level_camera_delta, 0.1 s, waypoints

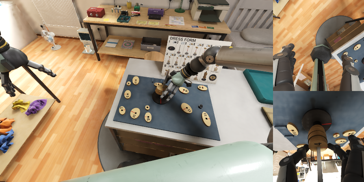R 173 565 467, -56 83 6, -12 -1 -99, 49, tips 0 -35 145, 23 86 141, 0 32 146, -23 86 141. L -426 350 323, -1 100 1, 82 0 57, 126, tips 0 76 145, 23 -74 147, 0 -74 147, -23 -74 147. Base. Camera 682, 0 79 61, 100 0 0

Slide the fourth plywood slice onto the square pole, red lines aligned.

R500501500500500500486t500502500i500499501m500498500r500499501 L500500500 B500500500
